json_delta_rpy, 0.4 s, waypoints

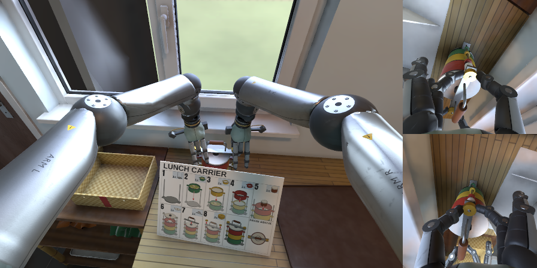R 714 -96 986, 8 6 -100, -97 -21 -9, 19, tips 0 -20 144, 23 85 143, 0 17 146, -23 87 141. L 713 63 986, 12 -9 -99, 95 29 9, 19, tips 0 20 144, 23 -83 143, 0 -17 146, -23 -79 144. Base. Head 4 41. Camera 143 6 1564, 75 5 -66, 7 -100 0

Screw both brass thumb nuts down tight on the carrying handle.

{"right": {"position": {"x": -0.1, "y": 0.2, "z": 0.9}, "rotation": {"roll": 1.3, "pitch": 0.9, "yaw": -13.9}, "grip": 0.04, "thumb": {"thumb_x": 0.0, "thumb_y": 28.3, "thumb_z": -13.7}, "index": {"index_x": 0.0, "index_y": -0.1, "index_z": 0.1}, "middle": {"middle_x": 0.0, "middle_y": -39.9, "middle_z": -24.0}, "ring": {"ring_x": 0.0, "ring_y": -0.1, "ring_z": 0.1}}, "left": {"position": {"x": -0.3, "y": -0.4, "z": 0.9}, "rotation": {"roll": 1.1, "pitch": -0.6, "yaw": -7.9}, "grip": 0.04, "thumb": {"thumb_x": 0.0, "thumb_y": -27.4, "thumb_z": -13.6}, "index": {"index_x": 0.0, "index_y": 1.5, "index_z": 0.8}, "middle": {"middle_x": 0.0, "middle_y": 38.6, "middle_z": -23.4}, "ring": {"ring_x": 0.0, "ring_y": 1.3, "ring_z": 0.7}}}
